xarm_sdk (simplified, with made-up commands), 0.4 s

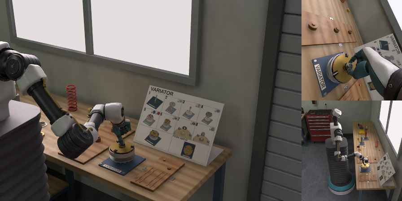R 373 -370 119, 10 -16 -98, 87 49 1, 7, tips 14 30 124, 19 62 126, 6 44 69, -10 40 61, -21 40 55. Base. Camera -1043 -1230 1028, 82 41 -40, 45 -89 0
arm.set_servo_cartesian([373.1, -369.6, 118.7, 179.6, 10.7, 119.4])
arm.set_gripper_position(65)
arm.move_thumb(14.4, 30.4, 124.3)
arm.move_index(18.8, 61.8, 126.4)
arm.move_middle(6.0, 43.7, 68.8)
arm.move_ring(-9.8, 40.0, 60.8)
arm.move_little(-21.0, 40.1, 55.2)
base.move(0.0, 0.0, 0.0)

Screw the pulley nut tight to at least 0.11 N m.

arm.set_servo_cartesian([372.8, -372.5, 118.1, 179.5, -3.6, 68.7])
arm.set_gripper_position(0)
arm.move_thumb(18.4, 51.4, 116.3)
arm.move_index(19.6, 38.1, 117.1)
arm.move_middle(6.0, 43.7, 64.0)
arm.move_ring(-9.7, 41.0, 57.2)
arm.move_little(-21.3, 41.0, 51.9)
base.move(0.0, -0.1, 0.0)
